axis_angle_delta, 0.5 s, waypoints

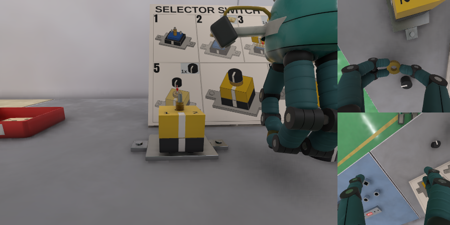R 489 -235 176, 0 0 -100, 0 100 0, 126, tips 0 -75 146, 12 74 147, -12 74 147. L 376 6 28, 1 0 -100, 98 22 1, 18, tips 0 20 129, 12 -16 131, -12 -16 131. Base. Camera 172 42 104, 86 44 -24, 45 -89 0

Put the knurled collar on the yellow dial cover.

right position: 0.0 0.0 0.0
left position: -0.2 2.2 5.6; rotation: -0.01 0.01 1.00 20.9; gripper: 0.4; thumb: 0.0 -0.7 -0.2; index: 0.0 0.7 -0.3; middle: 0.0 0.7 -0.3
base: 0.0 0.0 0.0
